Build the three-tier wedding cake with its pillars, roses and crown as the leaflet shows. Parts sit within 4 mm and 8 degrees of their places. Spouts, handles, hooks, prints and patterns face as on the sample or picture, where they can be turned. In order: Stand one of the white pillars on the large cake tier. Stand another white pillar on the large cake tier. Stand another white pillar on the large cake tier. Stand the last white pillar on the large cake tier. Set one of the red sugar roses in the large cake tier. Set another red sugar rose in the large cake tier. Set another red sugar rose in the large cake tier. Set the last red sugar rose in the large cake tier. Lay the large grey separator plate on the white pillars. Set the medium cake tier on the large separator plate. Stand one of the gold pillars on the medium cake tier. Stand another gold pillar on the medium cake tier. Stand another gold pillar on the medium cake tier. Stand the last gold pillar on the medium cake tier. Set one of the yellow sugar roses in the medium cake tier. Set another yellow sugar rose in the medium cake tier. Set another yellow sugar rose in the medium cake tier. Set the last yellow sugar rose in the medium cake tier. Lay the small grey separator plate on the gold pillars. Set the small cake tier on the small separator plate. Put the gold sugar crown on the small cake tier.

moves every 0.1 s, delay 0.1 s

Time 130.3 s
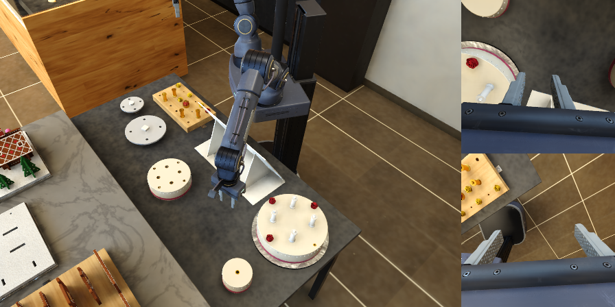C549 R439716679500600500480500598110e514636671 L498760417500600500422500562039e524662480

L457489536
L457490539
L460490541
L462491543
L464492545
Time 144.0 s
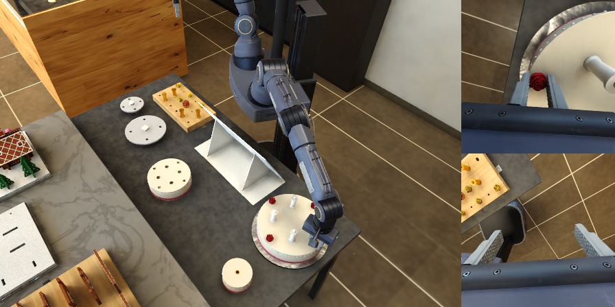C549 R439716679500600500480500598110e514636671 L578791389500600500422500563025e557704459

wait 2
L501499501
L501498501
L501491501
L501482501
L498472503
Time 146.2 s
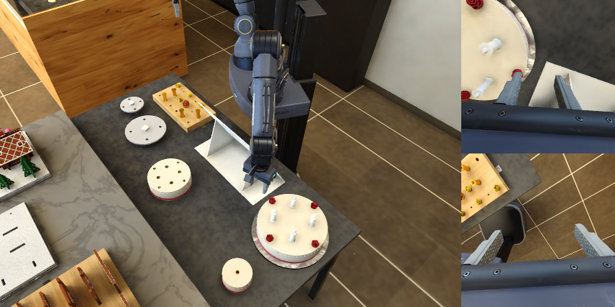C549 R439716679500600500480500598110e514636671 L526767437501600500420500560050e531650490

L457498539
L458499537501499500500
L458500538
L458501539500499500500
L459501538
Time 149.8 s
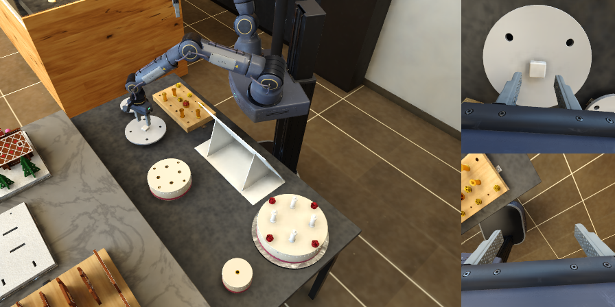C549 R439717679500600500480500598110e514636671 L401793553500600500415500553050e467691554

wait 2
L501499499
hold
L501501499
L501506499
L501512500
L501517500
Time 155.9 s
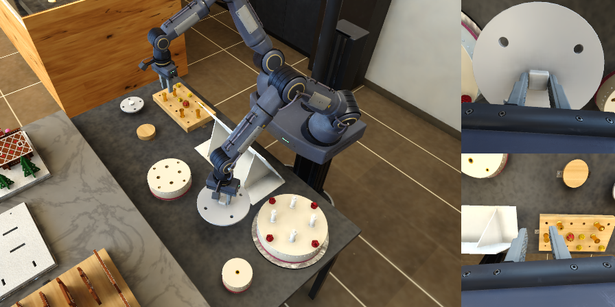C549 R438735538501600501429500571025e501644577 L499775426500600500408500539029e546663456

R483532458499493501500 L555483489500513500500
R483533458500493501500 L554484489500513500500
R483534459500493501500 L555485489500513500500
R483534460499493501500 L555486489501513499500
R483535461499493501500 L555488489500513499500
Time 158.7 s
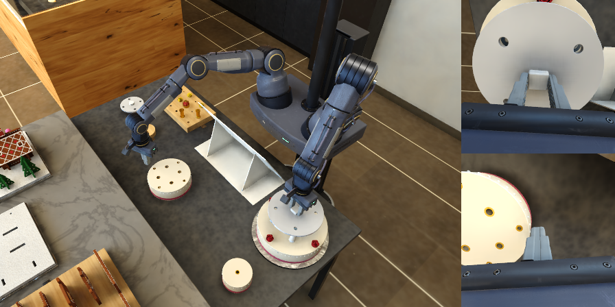C549 R414792489500600500411500545000e470700534 L561770412500600500441500581029e589644442

L500503501
L500506500
L500508500
L501507501
L501505501
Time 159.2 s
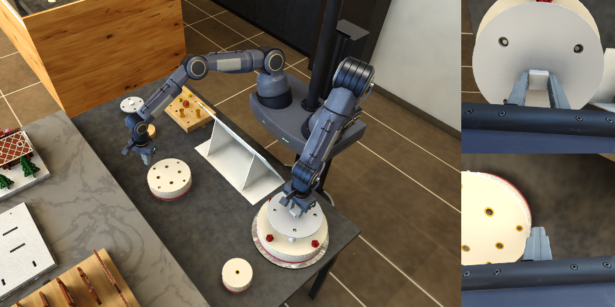C549 R414792489500600500411500545000e470700534 L561774412500600500441500581029e587646440

hold
hold
L501500501500500500517
L501500501500500500521
hold
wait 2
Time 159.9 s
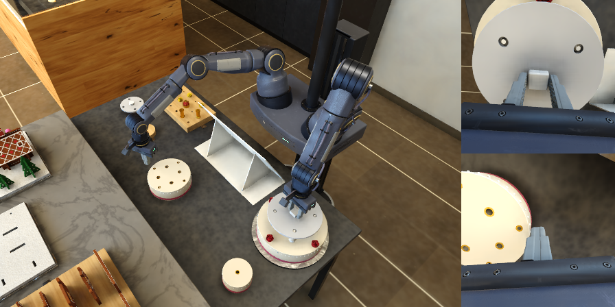C549 R414792489500600500411500545000e470700534 L561775412500600500441500581041e586646439

hold
hold
L500498500
L500491500
L500484501
L497476503500499500500
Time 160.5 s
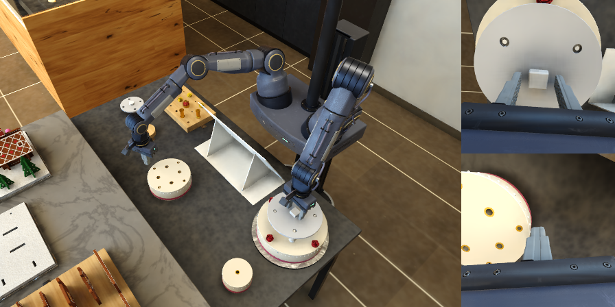C549 R414792489500600500411500545000e470700534 L561772412500600500441500581050e587646440

L489473507500498500500
L475476513500496500500
L463482519500495500500
L455490523500494500500
L452496525500494500460
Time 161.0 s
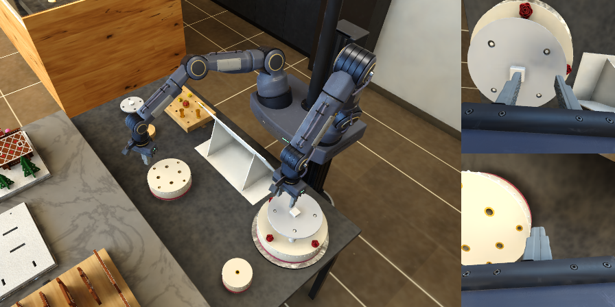C549 R415792489500600500411500545000e470700534 L548761419500600500436500577050e588641448

L452500525500494500460
L453502524500494500460
L454505524500494501500
L453507524500494501460
L454508523500494500469
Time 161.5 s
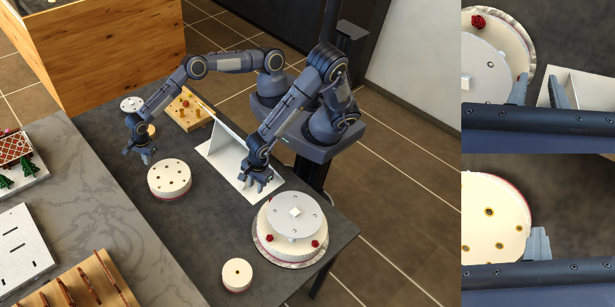C549 R414792489500600500411500545000e470700534 L523763432500600500428500569023e571644454

L453509524500494500500
L453511524500494501500
L455512523500494501500
L454514523500494501500
L455515523500494501500
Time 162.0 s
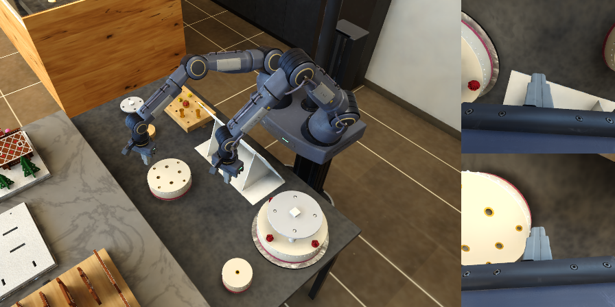C549 R414792489500600500411500545000e470700534 L498769445501600500420501560000e553653463

L455517523500494501500
L457518522500494500500
L457521521500494500500
L458524520500494501500
L463528519500495501500
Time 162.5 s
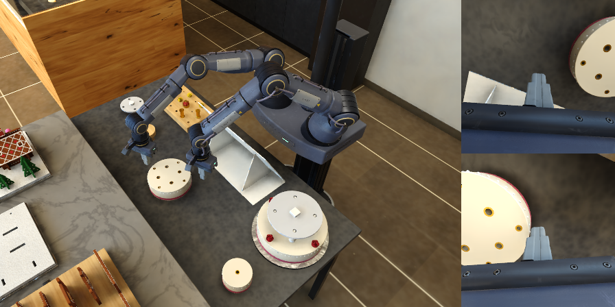C549 R414792489500600500411500545000e470700534 L474779458501600500414501551000e536670471

L470530516500495501500
L481526510
L491519504500498501500
L498509501
L501503500
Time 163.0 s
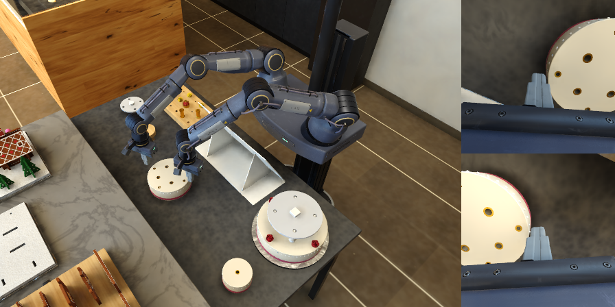C549 R414792489500600500411500545000e470700534 L463792464501600500411501545000e527688476

hold
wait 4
L502499499
hold
hold
hold
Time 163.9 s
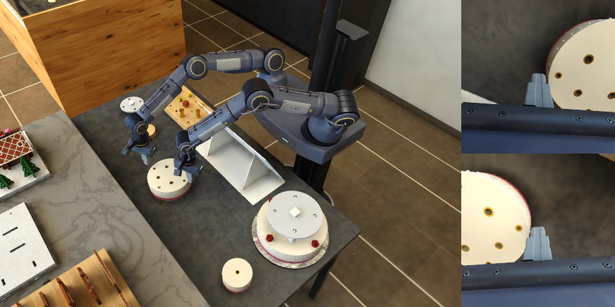C549 R414792489500600500411500545000e470700534 L463792464500600500411500545000e527689476

R500504498 L501505499
R498511497 L500512499
R499520497 L500520499
R502524498 L500524500
R505519498 L498519501
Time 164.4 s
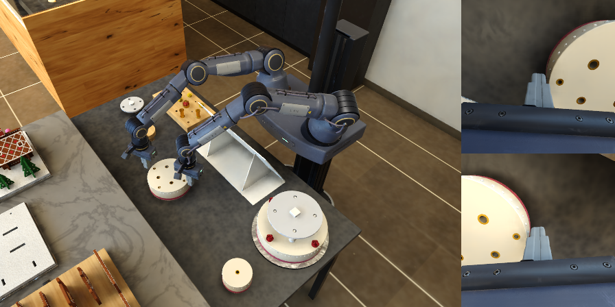C549 R413798488500600500411500545000e470706533 L462799463500600500411500545000e526693475

R506511498 L496511503
R508504498 L495504504
R509499497 L495500503
R507493497 L496494502
R507488496 L497487501
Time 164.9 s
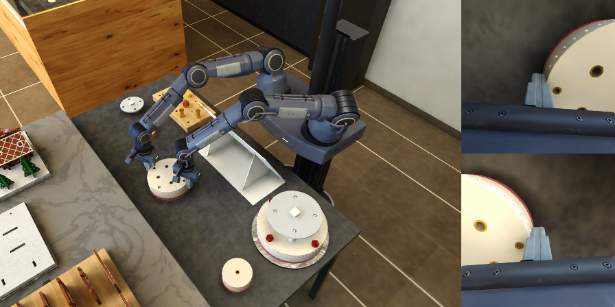C549 R415803487499600500411499546000e470708532 L460803464501600500411501545000e524700476

R510478494500500499500 L500477499501501501500
R516470491500501499500 L505469495501502501500
R526467485499502499500 L515466487500503502500
R535468479499504498500 L523466480500504502500
R540470476499504498500e511471494 L528468476500504501500e517463488
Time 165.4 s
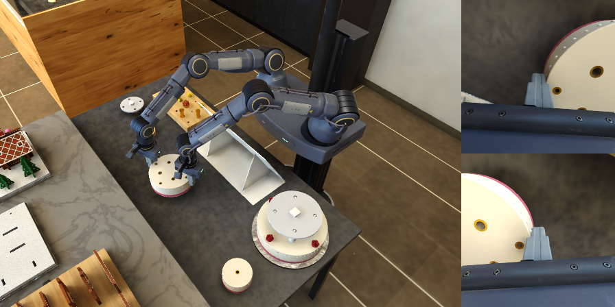C549 R421791484499600501412499548000e472697532 L465791459501600500412501548000e527689474

R543472474500504499500e513473493 L530471474501504501500e519466486
R545474474499504499500e515474491 L532473474501505501500
R547476474499504499500 L534475473500505501500
R547478475499504499500 L534477475500504501500
R547479475499504498500 L535478476501504501500
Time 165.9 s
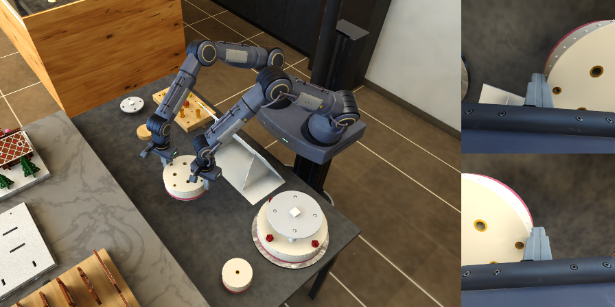C549 R440778472499600501416498555000e479681528 L483778444501600499416501555000e538670465

R549480475499505498500 L536479476501505501500
R549481476499505499500 L536480476500505500500
R550481476499504499500 L536481476500505500500
R551481476499504499500 L537482477500505501500
R550483478499504499500 L537483479501505501500
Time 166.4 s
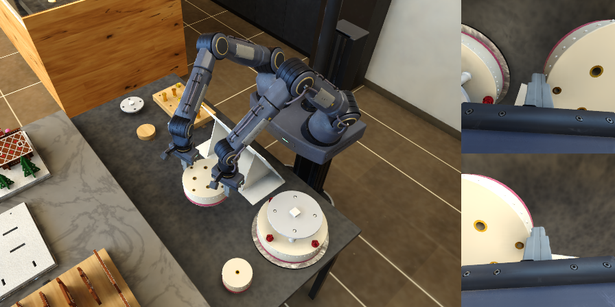C549 R463769460499600501421499561000e489671522 L502769429501600499421501561000e552657456

R552483478499504499500 L538483479501505501500
R553484479499504499500 L539484480501505501500
R552485479499505499500 L539485481500505501500
R553485480498505499500 L539485481500505500500
R554486481498504498500 L540485481500505500500
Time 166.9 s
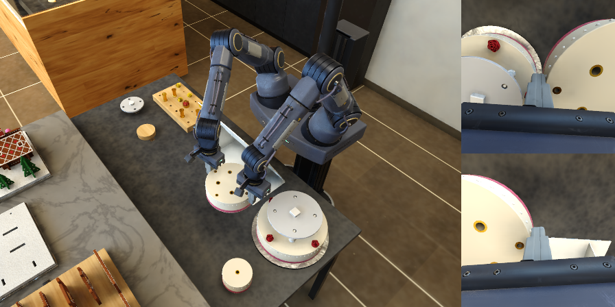C549 R486762449499600501427498568000e501664516 L524762416501600499426501568000e568649449

R553487482499504498500 L539487483501505501500
R554488483499504499500 L540489484501505501500
R554488483499504499500e523497489 L540490485501505501500
R554489484499505499500e523499489 L541490486500505500500
R555491485499505499500 L541492487500505500500
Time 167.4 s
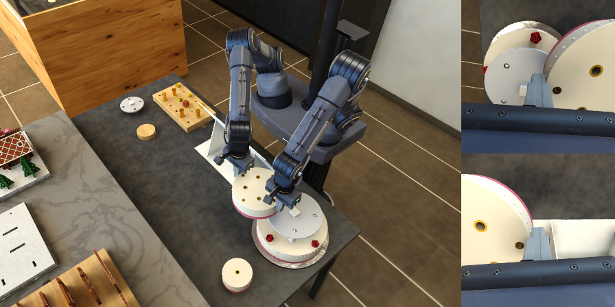C549 R511756441499600501432499574000e514661510 L546756404500600500432500574000e584644445

R557493486499504499500 L543493487501505501500
R556496486498504499500 L542496488501505501500
R556499487498504499500 L541500489500505500500
R548505489499504499500 L536506492501504500500
R540510491499503499500 L529511496501503500500
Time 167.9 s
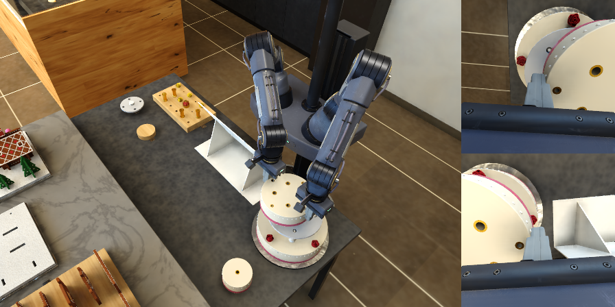C549 R538756434499600501439498579000e528661504 L569755394501600499439501579000e597642443

R526511494498502499500 L516512500501503501500
R515509496 L506511503
R508504498 L499506505
R505500498
hold
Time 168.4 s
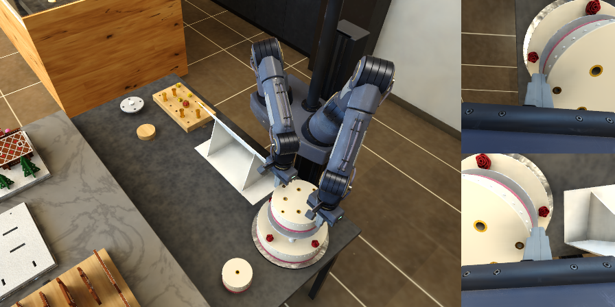C549 R546761432499600501441498581000e534664499 L576761392500600499441501581000e599644440

hold
R504500497 L497502506501500500500
R503504498 L497505506
R503507498 L497509507
R504509498 L497510506
R504508497 L497509506
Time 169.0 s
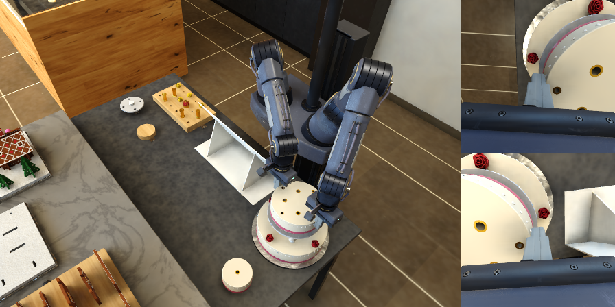C549 R545764432499600501441498581000e534665499 L576764392501600499441501581000e598645438

R504505497 L497507506
R504501498 L497504506
hold
R504499498499500499500
hold
R504499498 L498500506
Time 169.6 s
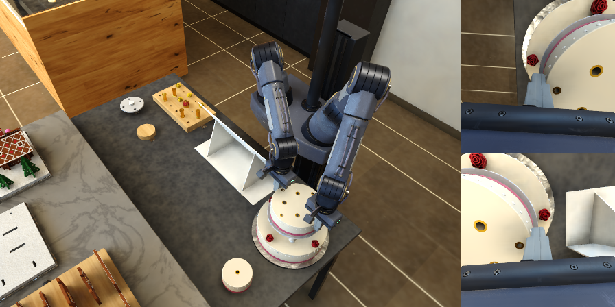C549 R546767432499600501441499581000e534667498 L576767392501600499441501581000e596646436

R502499501 L499499504
R499499504 L502499500
R495498509 L506498495
R491496513 L510496490
R492492513 L510490489500499500500
R493486509 L506482492
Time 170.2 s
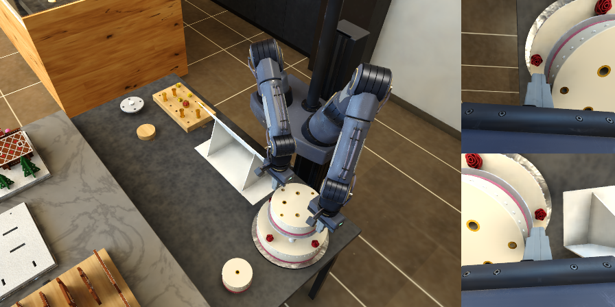C549 R544766435500600500441500581000e532664500 L578766389500600500441500581000e597647435

R492474509 L493474502500498500500
R489464513 L479470514500496500539
R479460520 L466473525499495500500
R470462525 L460480531499495500500
R462469530 L456486535500495500500
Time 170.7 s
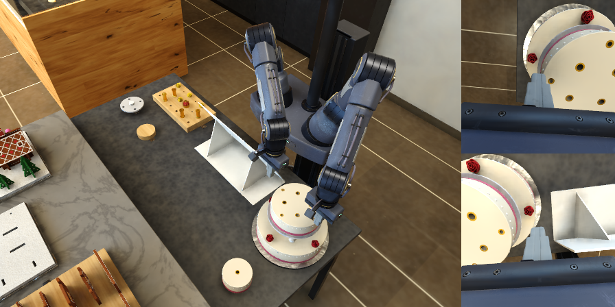C549 R538752442500600500441500581000e528655509 L571754392500600500437500578005e600642443

R460477533 L456490535501496500500
R458484534 L456493536501496500500
R456489536 L456494536500495500500
R456493538 L456496537500495500500
R458496539e480493532 L457497537500495501500e475499512
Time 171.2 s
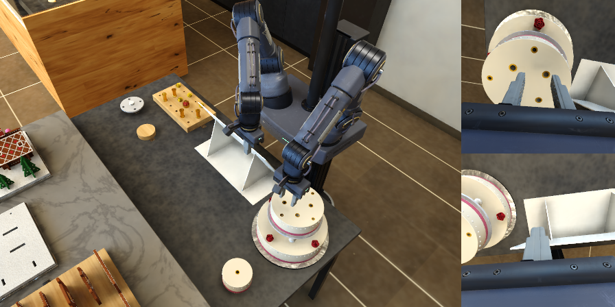C549 R516741459500600500441500581000e518645528 L548749411501600500430500572039e593639449

R459499540 L456498536500495501500e473500513
R459502541 L456499536500495500500
R461504542 L457500537500496500500
R463505543 L457500537500496500500
R465506544 L457501536500495501500
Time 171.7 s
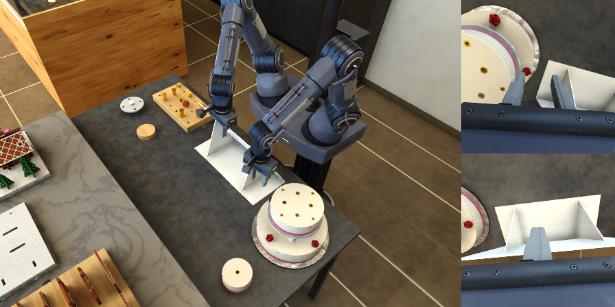C549 R495741481500600500441500581000e510641546 L525749431501600500424501565039e579640457

R465508546 L456502536500495501500
R467510547 L457503536500495501500
R470510546 L458503536500496500500
R472511548 L457504537500496500500
R474512549 L457504536500496501500
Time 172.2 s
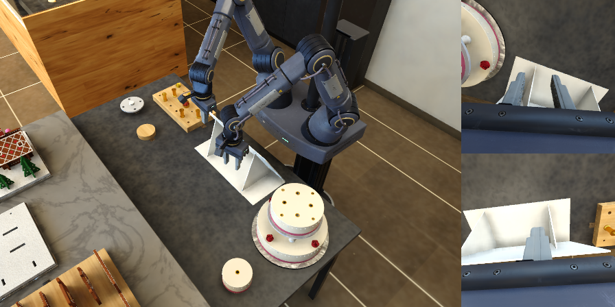C549 R477746505500600500441500581000e507640561 L502750451501600500419501558039e563645466

R476513550 L457505536501495501500
R477513550 L458506535500495500500
R479514550 L459508535500495500500
R481514551 L459509535500496501500
R484514551 L460510533500496501500
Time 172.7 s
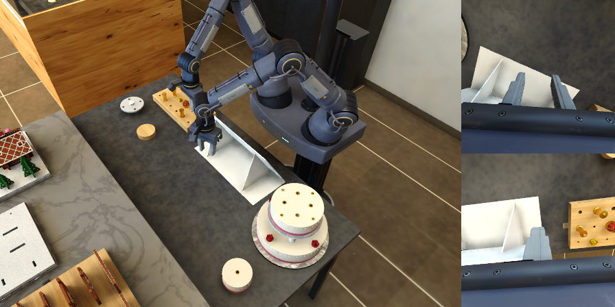C549 R464753533500600500441500581000e506641572 L479753471501600500414501551039e546656478

R485515551 L463512531500496501500
R487515550 L474513522
R489514549 L485511513500498501500
R493510537 L495506505
R496507524
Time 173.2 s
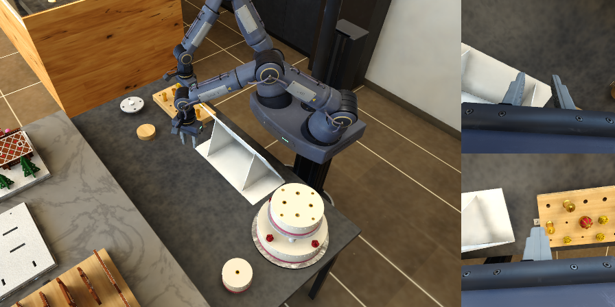C549 R457762560501600500441501581000e504643579 L463760485501600500411501546039e535670486

R499503511
R501500504
hold
hold
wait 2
R501499498
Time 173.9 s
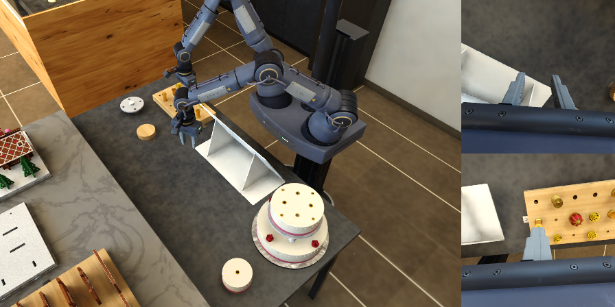C549 R456764567500600500441500581000e503644581 L462761485500600500411500545039e535670486

hold
hold
R502499500 L501499500
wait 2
B500497498
B498489491
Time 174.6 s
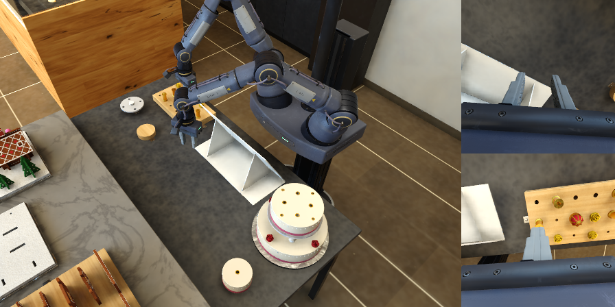C549 R456764566500600500441500581000e503644581 L462760485500600500411500545039e534670486

B496478481
B495466472
B493456463
B491447456
L501499501500500500500 B489441451
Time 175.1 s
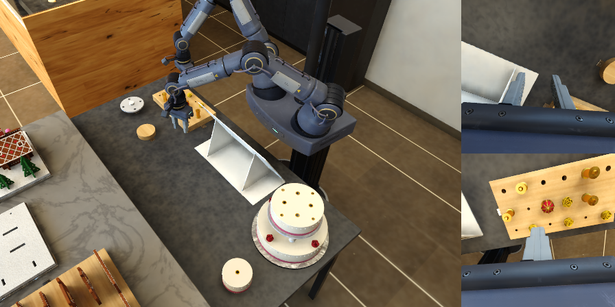C549 R452764594500600500449500586000e501644600 L451761513500600500416500554039e525670503

B488437447
B487434444
B488435444
B488437447
B489443452
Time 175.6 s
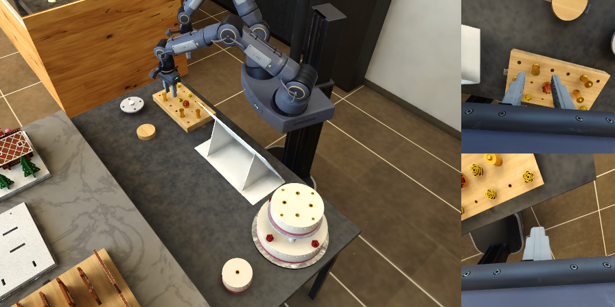C549 R453764652500600500467500594000e502644647 L436760573500600500428500569039e507670547

L502499498 B491450458
B493459464
B495468473
B497480483
hold
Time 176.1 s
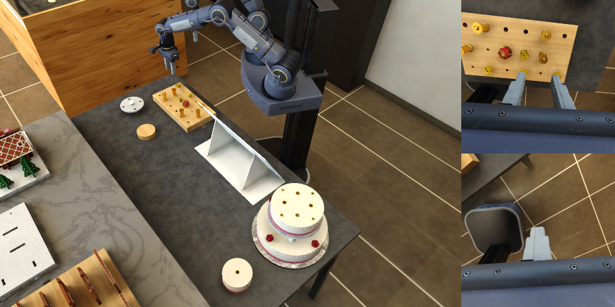C549 R460764690500600500480500598000e509644681 L433760613500600500438500578039e499670582

hold
hold
hold
hold
hold
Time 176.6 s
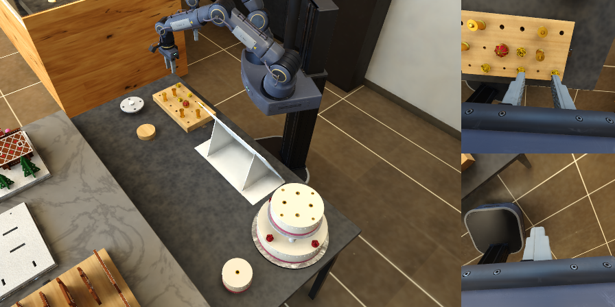C549 R461764691500600500480500598000e510644684 L433760614500600500438500579039e498670585

hold
hold
L501507499
L501516500
L501530500
L500542500
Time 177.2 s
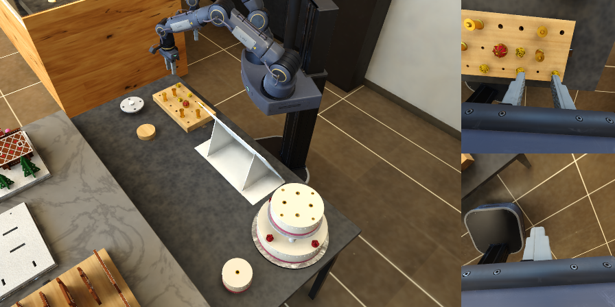C549 R461764691500600500480500598000e510644684 L433764615500600500438500579039e498672585

L501550499
L500550500
L501544500
L501537500
L500525500
